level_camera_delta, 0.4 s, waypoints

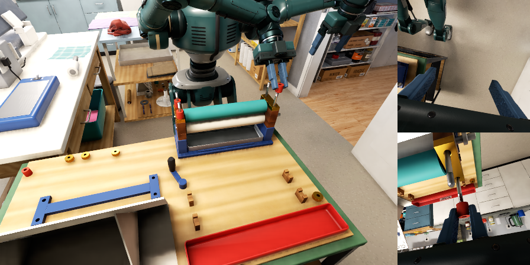R 236 308 566, 14 69 -71, 98 -1 19, 20. L 441 271 748, -6 97 25, 97 0 25, 94. Base. Camera 548, 0 66 75, 100 1 0

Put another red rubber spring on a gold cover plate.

R500503502500500500491 L500500500500500500500 B500500500
